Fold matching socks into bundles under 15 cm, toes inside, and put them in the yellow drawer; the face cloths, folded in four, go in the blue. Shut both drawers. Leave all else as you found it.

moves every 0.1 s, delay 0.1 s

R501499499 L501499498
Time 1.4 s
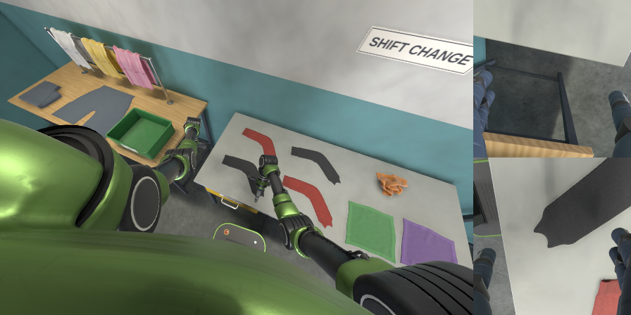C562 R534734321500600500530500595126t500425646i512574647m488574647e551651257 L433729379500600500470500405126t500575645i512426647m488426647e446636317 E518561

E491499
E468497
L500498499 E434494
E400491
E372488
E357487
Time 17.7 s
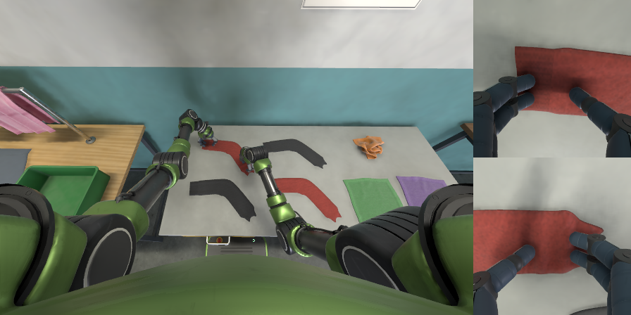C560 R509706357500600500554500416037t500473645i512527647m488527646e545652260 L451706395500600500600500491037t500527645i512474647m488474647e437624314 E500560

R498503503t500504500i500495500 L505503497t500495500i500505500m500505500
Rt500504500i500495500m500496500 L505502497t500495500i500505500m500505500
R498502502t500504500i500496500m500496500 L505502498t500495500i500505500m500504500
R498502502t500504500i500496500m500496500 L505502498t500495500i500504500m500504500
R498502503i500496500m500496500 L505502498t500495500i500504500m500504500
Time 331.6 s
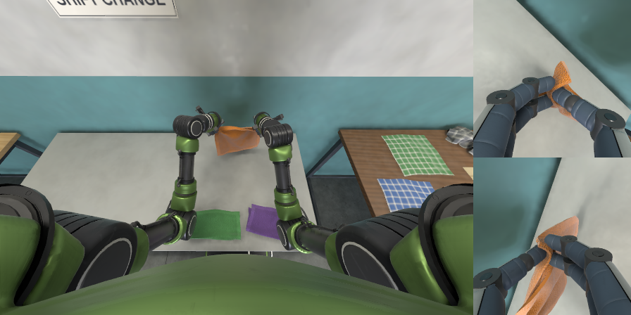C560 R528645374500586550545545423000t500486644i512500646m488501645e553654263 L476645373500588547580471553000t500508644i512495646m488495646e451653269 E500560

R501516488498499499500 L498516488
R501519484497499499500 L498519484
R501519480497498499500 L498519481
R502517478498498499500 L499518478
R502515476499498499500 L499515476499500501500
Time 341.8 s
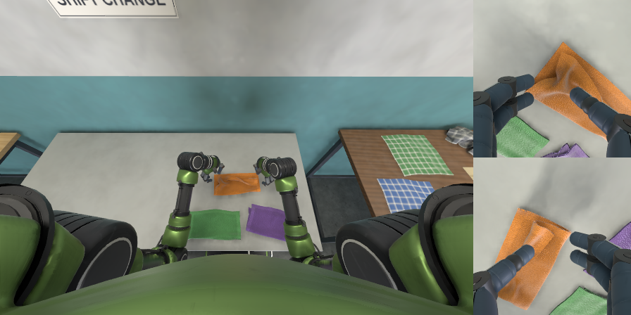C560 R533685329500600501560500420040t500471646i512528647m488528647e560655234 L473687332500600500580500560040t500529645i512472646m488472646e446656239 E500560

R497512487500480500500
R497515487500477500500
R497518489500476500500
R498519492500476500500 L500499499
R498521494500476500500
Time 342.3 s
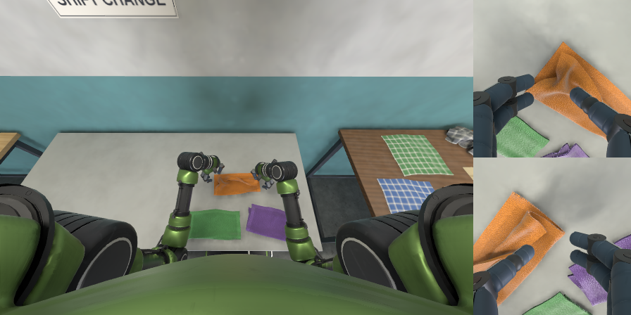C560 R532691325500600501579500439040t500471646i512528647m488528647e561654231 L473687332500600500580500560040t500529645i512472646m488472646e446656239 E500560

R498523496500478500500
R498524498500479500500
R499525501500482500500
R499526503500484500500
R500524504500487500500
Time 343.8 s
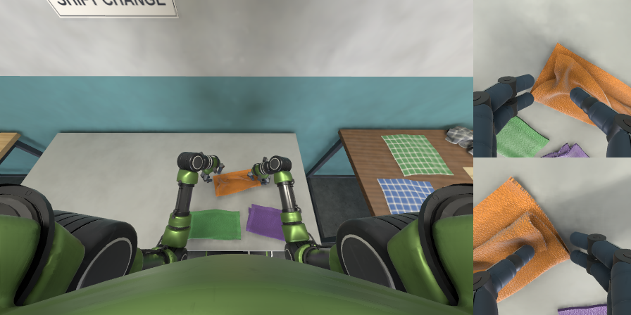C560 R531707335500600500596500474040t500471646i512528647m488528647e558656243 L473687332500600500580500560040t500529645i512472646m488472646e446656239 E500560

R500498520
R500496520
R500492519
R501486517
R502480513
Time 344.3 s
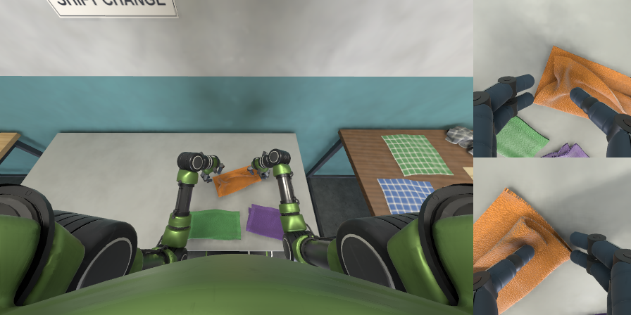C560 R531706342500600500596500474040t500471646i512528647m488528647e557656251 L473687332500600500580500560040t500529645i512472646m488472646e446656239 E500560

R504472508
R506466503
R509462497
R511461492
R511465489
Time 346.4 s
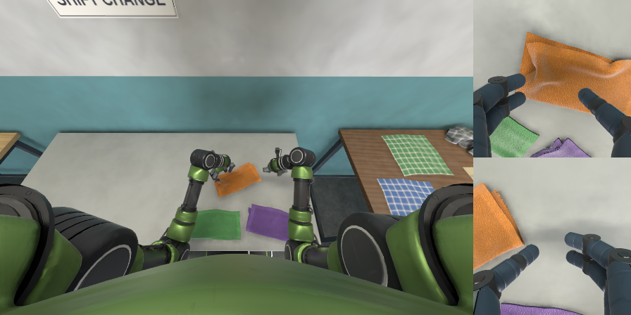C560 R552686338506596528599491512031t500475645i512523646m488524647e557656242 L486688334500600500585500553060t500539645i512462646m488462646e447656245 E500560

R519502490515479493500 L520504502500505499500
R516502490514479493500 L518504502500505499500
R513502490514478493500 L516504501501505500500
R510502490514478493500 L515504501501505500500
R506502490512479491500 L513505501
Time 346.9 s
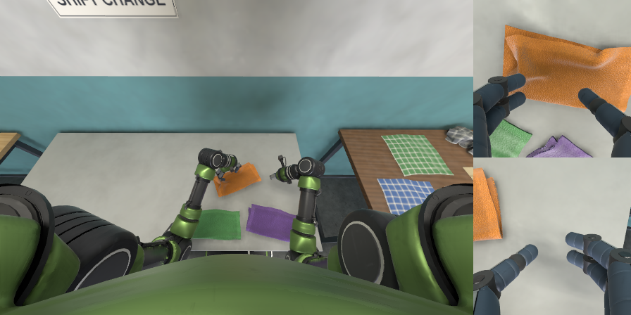C560 R557687335503589545592479534032t500475646i512523646m488524647e555655235 L492690335500600500588500548060t500539645i512462646m488462646e448656248 E500560

R503502491511480488500 L512505500500503500500
R501502491509481485500 L510506500500503500500
R500502491508481483500 L510506500
R499502491507482481500 L509507500500502500500
R499503491507482481500 L509508500500502500500
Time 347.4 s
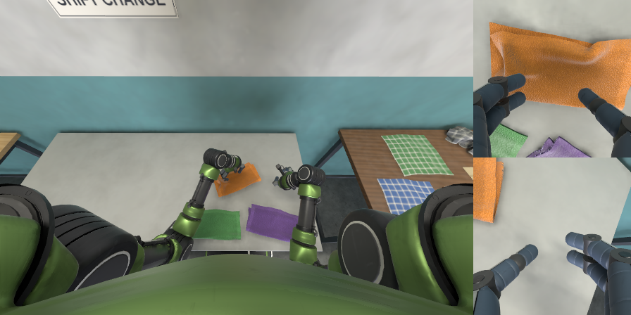C560 R559688333504581558575459553032t500475646i512523646m488524647e554654227 L497692335500600500590500544060t500539645i512462646m488462646e449656250 E500560

R499503491507482481500 L509509500500502499500
R499503491508482481500 L508509500500502499500
R498503491508482481500 L508510499500502499500
R497504491507482481500 L507510499500502500500
R497504492507482481500 L506511498500502500500
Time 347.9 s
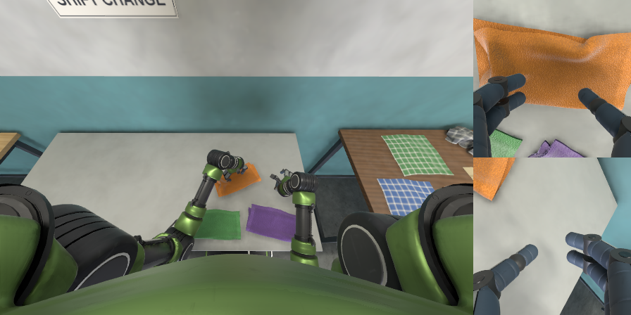C560 R558689329508573568545436563032t500475646i512523646m488524647e555651217 L501696336500600500591500541060t500539645i512462646m488462646e450656251 E500560

R496504492507482482500 L505511499500502500500
R495503493507483482500 L504511498501502500500
R495503493507484484500 L503511498500502500500
R495503494506487486500 L502509498
R496503495505489488500 L501508499500501500500
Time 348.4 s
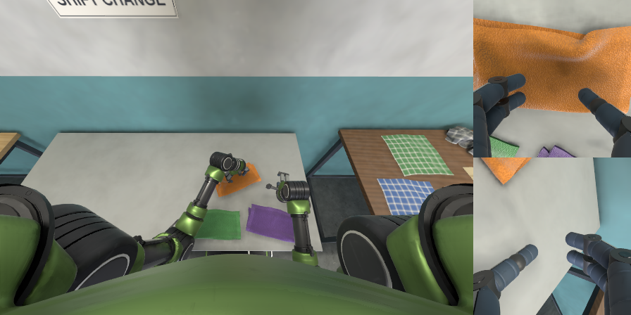C560 R557691327508564576515424563032t500475646i512523646m488524647e559648210 L502700335500600500592500539060t500539645i512462646m488462646e450656251 E500560

R496502496503493492500 L500505499
hold
hold
hold
hold
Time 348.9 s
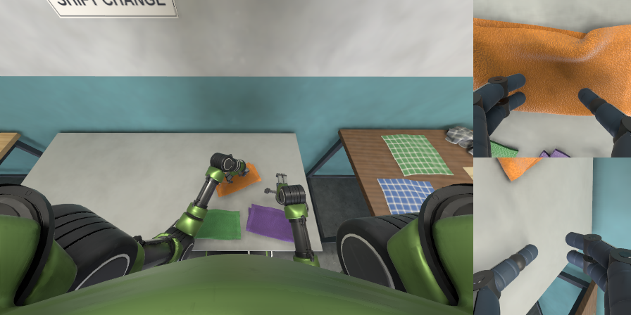C560 R556691327507562578505421561032t500475646i512523646m488524647e561647208 L502702335500600500592500538060t500539645i512462646m488462646e450656251 E500560

hold
L500504499
L500509499
R500499499 L500513499
L500515499
L500515499
L499515499
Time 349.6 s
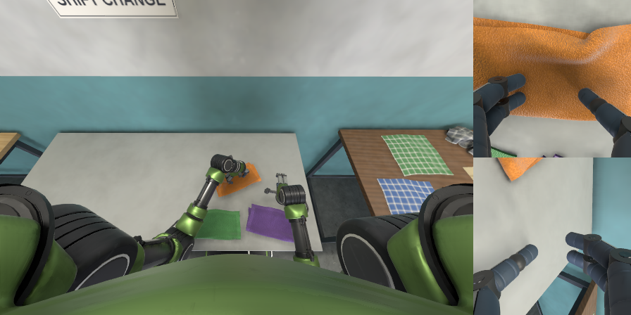C560 R556691327507562578505421561032t500475646i512523646m488524647e562647208 L502705335500600500592500539060t500539645i512462646m488462646e450656251 E500560

hold
L499506499
hold
hold
hold
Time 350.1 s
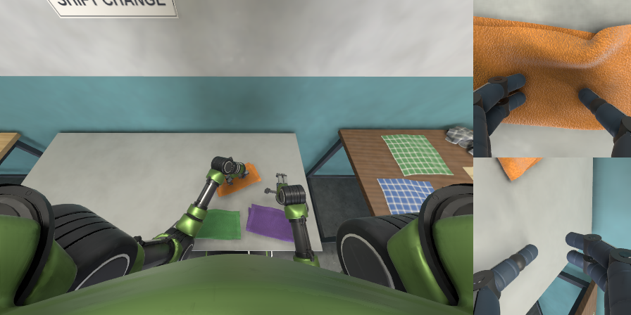C560 R556691327507562578505421561032t500475646i512523646m488524647e561647208 L502709335500600500592500539060t500539645i512462646m488462646e450656251 E500560

Lt500495500i500505500m500505500
L500502500
hold
Lt500495500i500505500m500505500
Lt500495500i500505500m500505500
Lt500495500
Lt500495500i500505500m500504500
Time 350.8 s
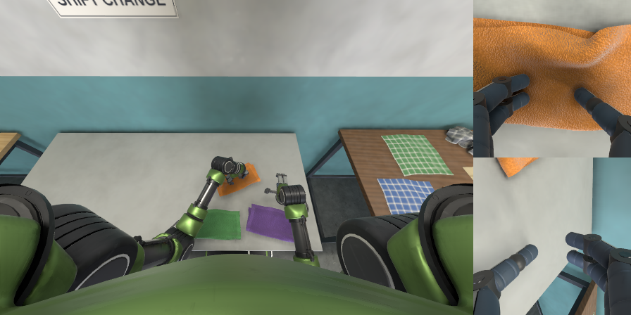C560 R556691327507562578505421561032t500475646i512523646m488524647e562647208 L502709336500600500592500538049t500533646i512467646m488468646e450656251 E500560

Lt500495500i500505500m500504500
Lt500495500m500504500
Lt500495500i500505500m500504500
Lt500495500i500505500m500504500
Lt500495500m500504500
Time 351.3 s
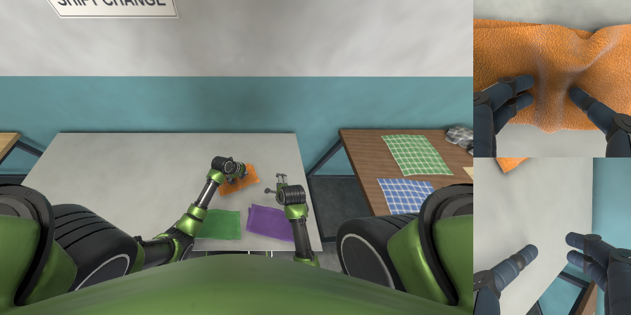C560 R556691327507562578505421561032t500475646i512523646m488524647e562647208 L502709336500600500592500538038t500527646i512472646m488472646e450656251 E500560

Lt500495500i500504500m500504500
Lt500495500i500504500m500504500
Lt500495500i500504500m500504500
Lt500495500i500504501m500504501
Lt500495500i500504501m500504501
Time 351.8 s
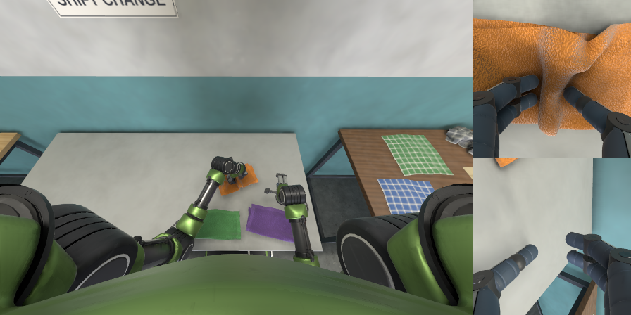C560 R556691327507562578505421561032t500475646i512523646m488524647e561647208 L502709336500600500592500538027t500521646i512477646m488477646e450656251 E500560

Lt500494500i500505500m500504500
Lt500494500i500506500m500505500
Lt500494500i500506500m500506500
Lt500494500i500506500
Lt500494500i500507500m500505500
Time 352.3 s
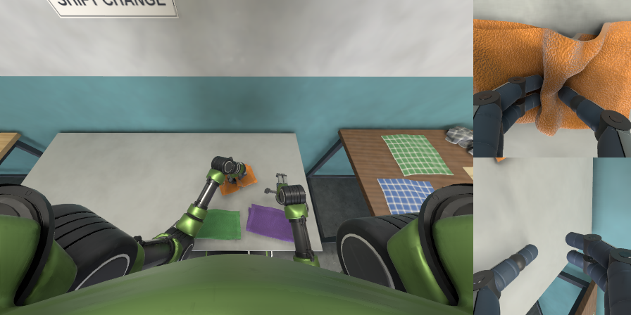C560 R556691327507562578505421561032t500475646i512523646m488524647e562647208 L502709336500600500592500538016t500515646i512482647m488481647e450656251 E500560

Lt500493499i500507499m500506499
Lt500498499i500508499m500506500
Li500508499m500506500
Li500508499m500506500
Li500502499m500508499
Lm500508499
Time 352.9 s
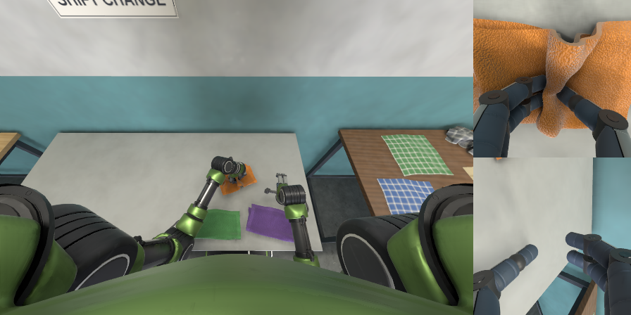C560 R556691327507562578505421561032t500475646i512523646m488524647e562647208 L502709336500600500592500539009t500514647i512488648m488487648e450656251 E500560

Lt500492497i500508497m500507497
Lt500479490i500518493m500516493
Lt500469481i500527487m500524487
Lt500466478i500528485m500527485
Lm500526486
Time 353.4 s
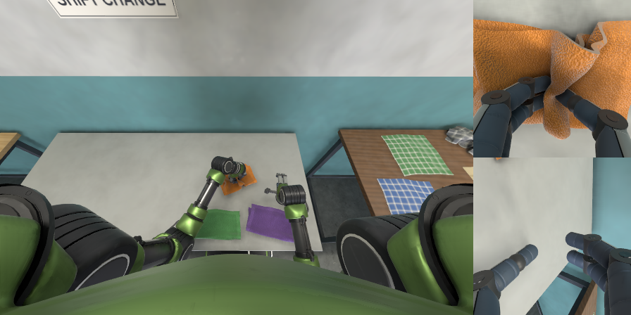C560 R556691327507562578505421561032t500475646i512523646m488524647e561647208 L502709336500600500592500538003t500511645i512491646m488491646e450656251 E500560

hold
Lt500468480
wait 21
L499499499
L499495499
L499489499
L499484499
L500480499
L500479499
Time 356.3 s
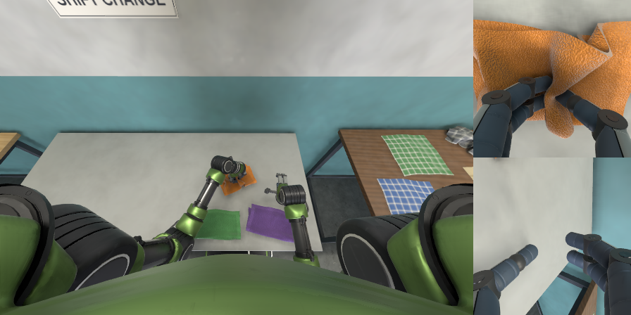C560 R556691327507562578505421561032t500475646i512523646m488524647e561647208 L502706335500600500592500538002t500511645i512492646m488491646e450656251 E500560

L500478499
L500479499
L500478499500501500500
L499479499501501500500
L499478499501502500500
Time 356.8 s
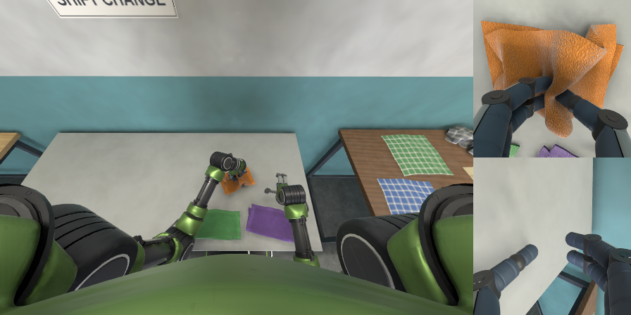C560 R556691327507562578505421561032t500475646i512523646m488524647e561647208 L502699335500600500592500538002t500511645i512492646m488491646e450656251 E500560

L499479499502502500500
L500479499
L500479499502502500500
L500479499
L500479499502502500500
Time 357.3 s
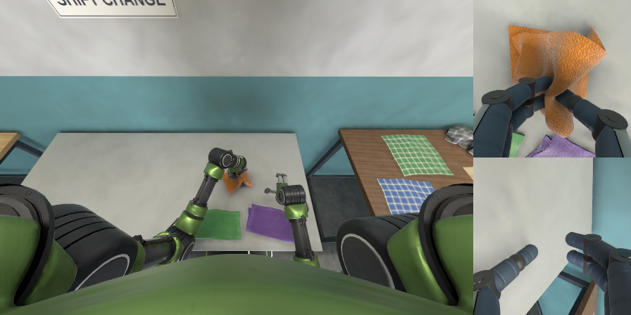C560 R556691327507562578505421561032t500475646i512523646m488524647e561647208 L502691335500600502593499536002t500511645i512492646m488491646e450656252 E500560

L500478499502503500500
L500479500502505500500
L499478501503506500500
L499479503503507500500
L499480504503507500500
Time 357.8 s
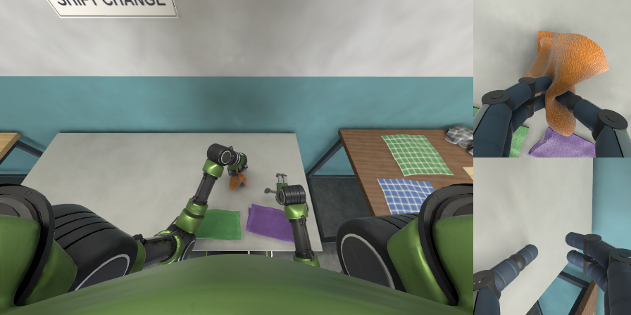C560 R556691327507562578505421561032t500475646i512523646m488524647e561647208 L502683336500600505595498532002t500511645i512492646m488491646e451655254 E500560

L499482504503507501500
L499484504502506501500
L500487503502505500500
L500491502
hold
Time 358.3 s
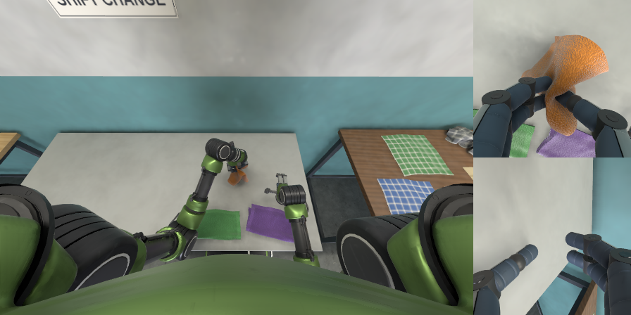C560 R556691327507562578505421561032t500475646i512523646m488524647e561647208 L502676338500600508597498523002t500510645i512492646m488491646e452655257 E500560

hold
hold
hold
hold
hold
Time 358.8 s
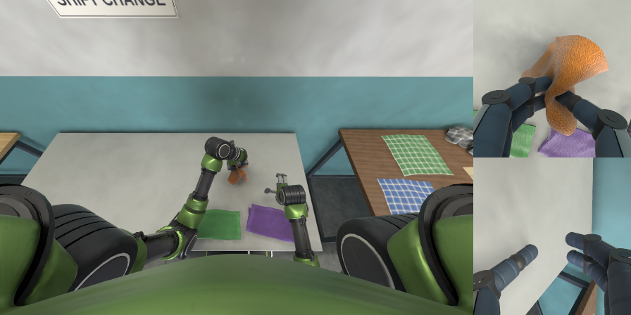C560 R556691327507562578505421561032t500475646i512523646m488524647e561647208 L502675338501600509597498522002t500510645i512492646m488491646e452655257 E500560

hold
hold
hold
hold
hold
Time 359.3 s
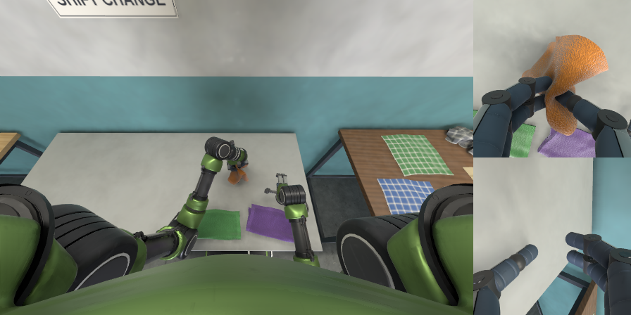C560 R556691327507562578505421561032t500475646i512523646m488524647e561647208 L502675338501600509597498522002t500510645i512492646m488491646e452655257 E500560

hold
hold
hold
hold
hold
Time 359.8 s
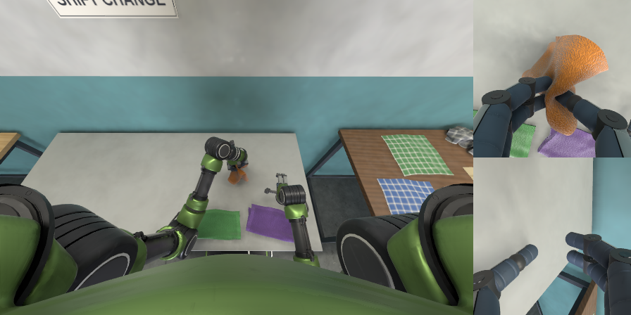C560 R556691327507562578505421561032t500475646i512523646m488524647e561647208 L502675338500600509597498522002t500510645i512492646m488491646e452655257 E500560

hold
hold
hold
hold
hold
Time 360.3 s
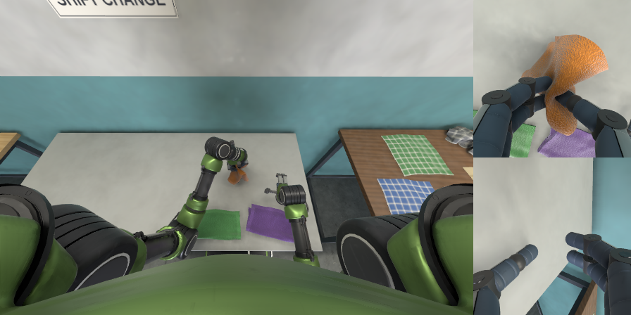C560 R556691327507562578505421561032t500475646i512523646m488524647e561647208 L502675338500600509597498522002t500510645i512492646m488491646e452655257 E500560

hold
hold
hold
hold
hold
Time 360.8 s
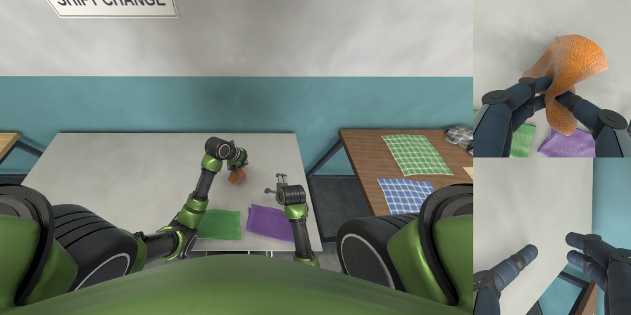C560 R556691327507562578505421561032t500475646i512523646m488524647e561647208 L502675338500600509597498522002t500510645i512492646m488491646e452655257 E500560

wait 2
B499500500
B493499500
B484497500
B473495500
B462493500
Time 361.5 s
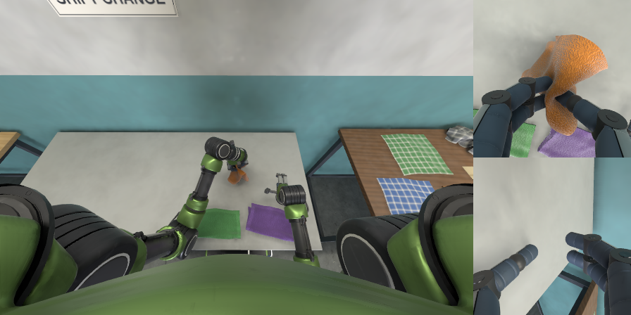C560 R556691325507562578505421562032t500475646i512523646m488524647e562647205 L502675336501600508597498522002t500510645i512492646m488491646e453655255 E500560

B452491500
B445490500
B439489500
B435488500
B431487501
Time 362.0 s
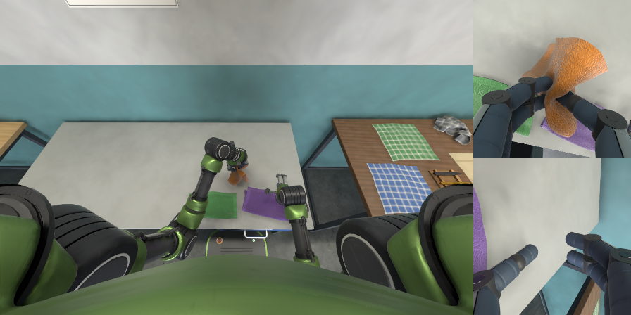C560 R555691315508562578506421561032t500475646i512523646m488524647e560647193 L501675327501600509598498521002t500510645i512492646m488491646e451655243 E500560

B430487501
B429487500
B432488500
B435489500
B440489500
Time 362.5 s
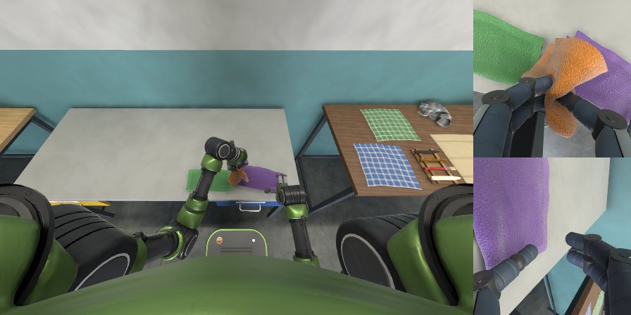C560 R553693325507561579505421561032t500475646i512523646m488524647e560649207 L499677336500600509597498523002t500510645i512492646m488491646e450657255 E500560

B447490500
B455492500
B465494500
L499501502500500500500 B474495500
B485497500
